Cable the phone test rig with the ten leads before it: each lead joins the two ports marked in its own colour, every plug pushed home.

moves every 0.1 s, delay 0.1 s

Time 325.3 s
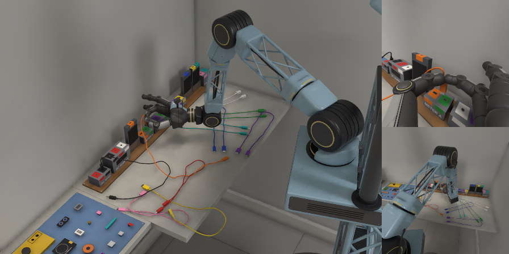C537 R448839702400502501500486599000t500488659i530594676m500507662r470594676e534724681

R492504497t500521484m500468474
Rt500518487i500497501m500472478r500497501
Rt500515489i500494502m500476483r500493503
R500500500t500512492i500495502m500481487r500495502
Ri500499500r500499500
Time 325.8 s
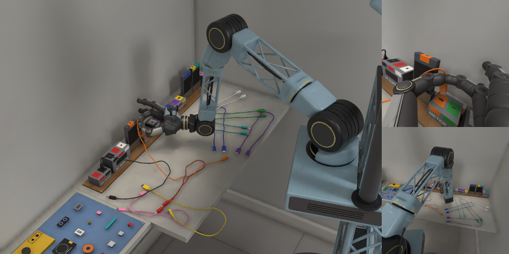C537 R443841699400501505505483598000t500488659i530591678m500507662r470591678e531726678

Ri500502499r500502499
hold
Ri500503499r500503499
hold
R500500500
R500501500
R501503500500501499500
R503505499
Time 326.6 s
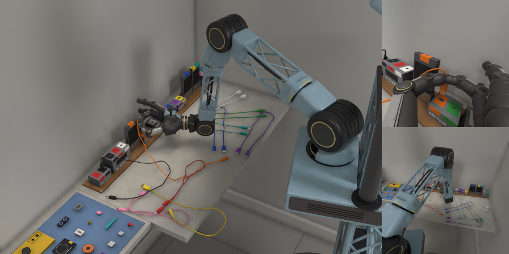C537 R443842699400502505505483598000t500488659i530594677m500507662r470593677e531726678

R503506498
R503506499501501500500
R501505500
R498504500
R497504501
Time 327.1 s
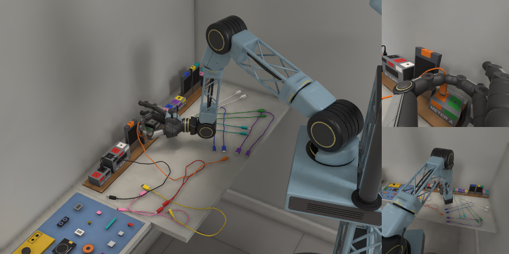C537 R444845698400502507506482598000t500488659i530594676m500507662r470593677e530729679

R497504501
R497504500
R497503500
R498503500
hold
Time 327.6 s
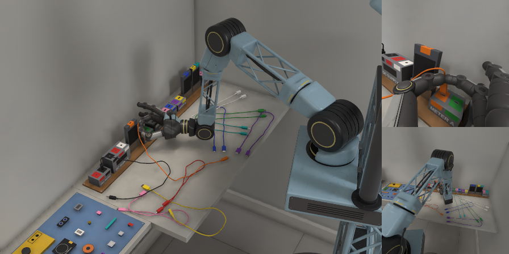C537 R442846699400502507506482598000t500488659i530594676m500507662r470593677e530731679

R501502500t500513491i500501500m500479486r500501500
Rt500515489m500476483
Rt500517488m500473480
Rt500519486m500471477
Rt500521484m500468473
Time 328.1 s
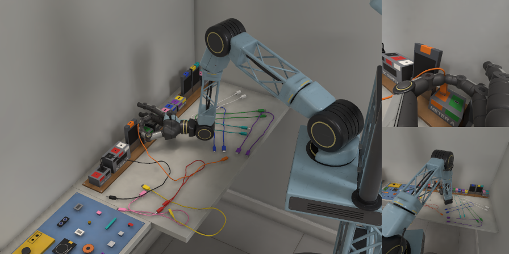C537 R443847699400502507506482598000t500488659i530595676m500507662r470595677e530731679

Rt500523482m500466470
hold
hold
R502502502
R504502503
R505502504
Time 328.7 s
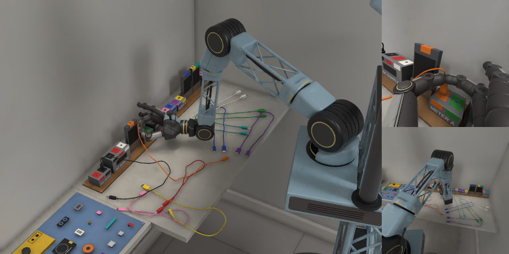C537 R443847699400502507506482598000t500488659i530595676m500507662r470594677e530731679

R505503504
R504505503
R504507502
R502506501500500499500
R502505501
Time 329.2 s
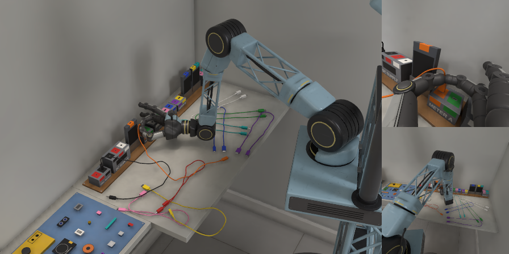C537 R444848700400502507506482598000t500488660i530595676m500507662r470594677e530732680

R502507501
R502509501
hold
hold
hold
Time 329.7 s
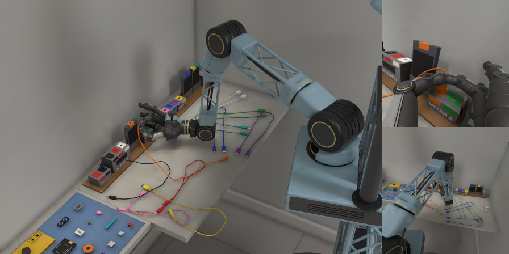C537 R444848700400501507506482598000t500488659i530595676m500507662r470594677e530733680

hold
hold
R502508500
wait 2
R503510500
R504511500
hold
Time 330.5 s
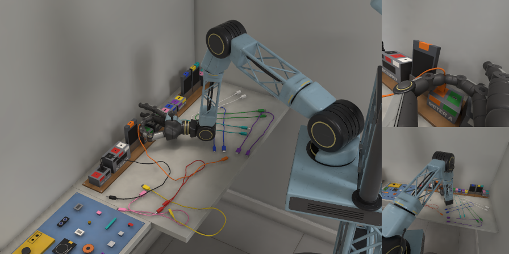C537 R444848700400501507506482598000t500488660i530595676m500507662r470594677e530733680

hold
R504509500
R503506500
R503503500
R502501500
R502500500
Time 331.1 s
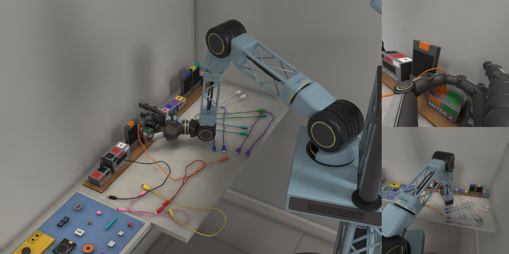C537 R444848700400502507506482598000t500488660i530595676m500507662r470594677e531732680

R502499500
hold
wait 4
R501499500t500521484i500502499m500469474r500503498
R501500500t500510491i500514492m500483486r500514492
R505499500t500497497i500522487m500503496r500517491
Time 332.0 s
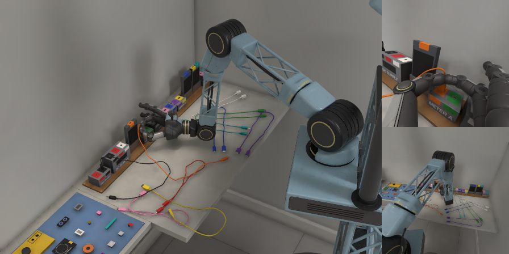C537 R444848700400502507506482598000t500488660i530596676m500507662r470596676e531732680

R510499499t500493498i500518489m500510498r500522486
R517497499t500492499i500516489m500512499r500518487
R522494499t500499500i500511491m500504502r500513490
R523490497501500499500t500499500m500501501
R525487494502501496500t500498500m500501500e504478494
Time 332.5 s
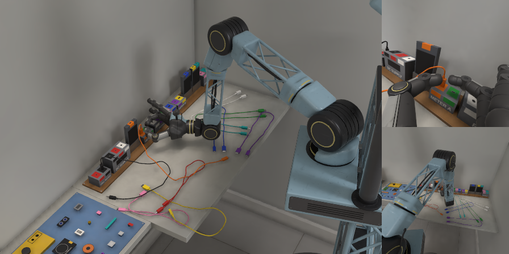C537 R451846700400503507507482598011t500482658i530622659m500516660r470623658e534728681

R530484490506503490500t500498500m500502500
R536483485510505483500
R540483483512506479500
R539486483513506477500
R538489483513505474500
